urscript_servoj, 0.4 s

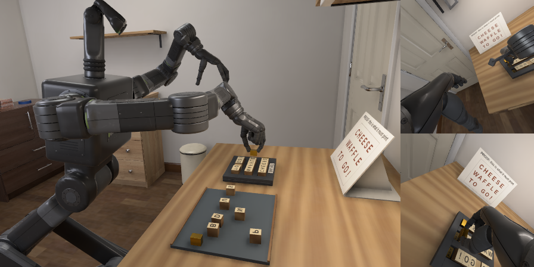R joints 99 -2 -91 80 -126 90 -88, 551 104 65, 0 0 -100, 98 -17 0, 9, tips 15 31 124, 16 65 125, 7 45 62, -10 43 56, -22 42 51. L joints 125 76 -71 123 93 -98 47, 390 320 282, 0 0 -100, -100 0 0, 96, tips 15 12 123, 21 -106 124, 4 -106 125, -13 -107 122, -28 -104 102. Torso joints 191. Base. Camera 508 -850 406, -14 95 -28, 99 14 -5
servoj([1.7333, -0.0352, -1.5899, 1.3896, -2.2034, 1.5704, -1.5360]) # right
rq_move(232) # right
set_thumb([0.015, 0.031, 0.124]) # right
set_index([0.016, 0.065, 0.125]) # right
set_middle([0.007, 0.045, 0.062]) # right
set_ring([-0.010, 0.043, 0.056]) # right
set_little([-0.022, 0.042, 0.051]) # right
servoj([2.1764, 1.3330, -1.2377, 2.1545, 1.6146, -1.7184, 0.8170]) # left
rq_move(0) # left
set_thumb([0.015, 0.012, 0.123]) # left
set_index([0.021, -0.106, 0.124]) # left
set_middle([0.004, -0.106, 0.125]) # left
set_ring([-0.013, -0.107, 0.122]) # left
set_little([-0.028, -0.104, 0.102]) # left
set_torso([0.191])
set_base([0.000, 0.000, 0.0000])

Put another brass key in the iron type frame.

servoj([1.7046, -0.0408, -1.6152, 1.3786, -2.2269, 1.5445, -1.5225]) # right
rq_move(255) # right
set_thumb([0.017, 0.047, 0.119]) # right
set_index([0.018, 0.049, 0.120]) # right
set_middle([0.007, 0.045, 0.063]) # right
set_little([-0.021, 0.041, 0.051]) # right
set_base([0.000, 0.000, -0.0001])
